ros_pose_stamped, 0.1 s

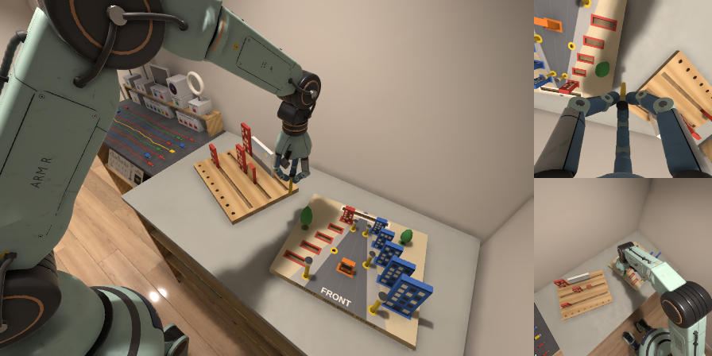R 531 -110 229, 0 1 -100, 17 98 1, 11, tips 0 -14 146, 11 7 145, -11 6 145. Base. Camera 98 -377 683, 57 47 -67, 62 -79 -3
pose: {position: {x: 0.5309, y: -0.1099, z: 0.2289}, orientation: {x: -0.088, y: -0.996, z: -0.003, w: 0.003}}
gripper: {position: 0.0105}
thumb: {thumb_x: 0.0000, thumb_y: -0.0141, thumb_z: 0.1457}
index: {index_x: 0.0109, index_y: 0.0066, index_z: 0.1453}
middle: {middle_x: -0.0112, middle_y: 0.0064, middle_z: 0.1451}
base: {forward: 0.0000, left: 0.0000, turn_left: 0.000}

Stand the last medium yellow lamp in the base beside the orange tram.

pose: {position: {x: 0.5285, y: -0.1730, z: 0.2199}, orientation: {x: -0.079, y: -0.997, z: 0.001, w: 0.002}}
gripper: {position: 0.0000}
thumb: {thumb_x: 0.0000, thumb_y: -0.0028, thumb_z: 0.1401}
index: {index_x: -0.0036, index_y: -0.0016, index_z: 0.1368}
middle: {middle_x: 0.0034, middle_y: -0.0016, middle_z: 0.1366}
base: {forward: 0.0000, left: -0.0001, turn_left: 0.000}
